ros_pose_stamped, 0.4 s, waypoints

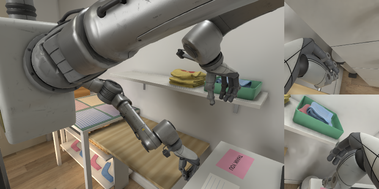R 500 -386 1131, 18 0 -98, 92 -34 16, 39, tips 14 23 134, 25 78 135, 7 78 136, -11 79 132. L 483 -320 764, 0 1 -100, -62 78 0, 0, tips 18 -47 133, 25 -57 136, 6 -52 134, -11 -56 132. Base. Camera -69 -563 1299, 70 66 -29, 69 -72 2
right_pose: {position: {x: 0.4996, y: -0.3860, z: 1.1309}, orientation: {x: 0.817, y: 0.570, z: 0.072, w: 0.051}}
right_gripper: {position: 0.0388}
right_thumb: {thumb_x: 0.0140, thumb_y: 0.0231, thumb_z: 0.1343}
right_index: {index_x: 0.0250, index_y: 0.0782, index_z: 0.1355}
right_middle: {middle_x: 0.0068, middle_y: 0.0780, middle_z: 0.1356}
right_ring: {ring_x: -0.0115, ring_y: 0.0786, ring_z: 0.1316}
left_pose: {position: {x: 0.4828, y: -0.3200, z: 0.7639}, orientation: {x: -0.328, y: 0.945, z: 0.003, w: 0.001}}
left_gripper: {position: 0.0000}
left_thumb: {thumb_x: 0.0181, thumb_y: -0.0472, thumb_z: 0.1329}
left_index: {index_x: 0.0251, index_y: -0.0571, index_z: 0.1356}
left_middle: {middle_x: 0.0060, middle_y: -0.0525, middle_z: 0.1341}
left_ring: {ring_x: -0.0110, ring_y: -0.0558, ring_z: 0.1315}
base: {forward: 0.0000, left: 0.0000, turn_left: 0.000}

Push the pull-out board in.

right_pose: {position: {x: 0.4997, y: -0.3856, z: 1.1309}, orientation: {x: 0.817, y: 0.570, z: 0.072, w: 0.051}}
right_gripper: {position: 0.0391}
right_thumb: {thumb_x: 0.0143, thumb_y: 0.0233, thumb_z: 0.1343}
right_index: {index_x: 0.0249, index_y: 0.0775, index_z: 0.1355}
right_middle: {middle_x: 0.0068, middle_y: 0.0781, middle_z: 0.1356}
right_ring: {ring_x: -0.0114, ring_y: 0.0784, ring_z: 0.1315}
left_pose: {position: {x: 0.4834, y: -0.3215, z: 0.7242}, orientation: {x: -0.328, y: 0.945, z: 0.000, w: 0.002}}
left_thumb: {thumb_x: 0.0184, thumb_y: -0.0468, thumb_z: 0.1320}
left_index: {index_x: 0.0254, index_y: -0.0555, index_z: 0.1348}
left_middle: {middle_x: 0.0060, middle_y: -0.0545, middle_z: 0.1351}
left_ring: {ring_x: -0.0110, ring_y: -0.0559, ring_z: 0.1315}
